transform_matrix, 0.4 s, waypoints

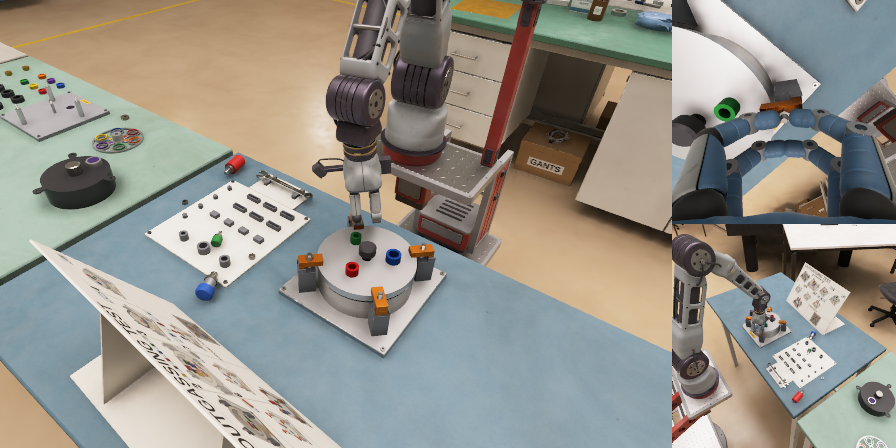R 664 107 86, -9 10 -99, -78 -62 0, 8, tips 18 -11 130, 18 13 130, -18 5 128, -18 -5 129. Base. Camera 1277 475 665, -62 -45 -64, -60 80 2
matrix: 0.614 -0.785 -0.085 0.664 -0.778 -0.620 0.105 0.107 -0.135 0.002 -0.991 0.086; gripper: 0.008; thumb: 0.018 -0.011 0.130; index: 0.018 0.013 0.130; middle: -0.018 0.005 0.128; ring: -0.018 -0.005 0.129
base: 0.000 0.000 0.000

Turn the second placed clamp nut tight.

matrix: 0.343 -0.938 -0.048 0.669 -0.930 -0.347 0.123 0.110 -0.132 0.003 -0.991 0.086; gripper: 0.000; thumb: 0.018 0.008 0.116; index: 0.017 -0.017 0.108; middle: -0.018 -0.019 0.108; ring: -0.018 0.020 0.108
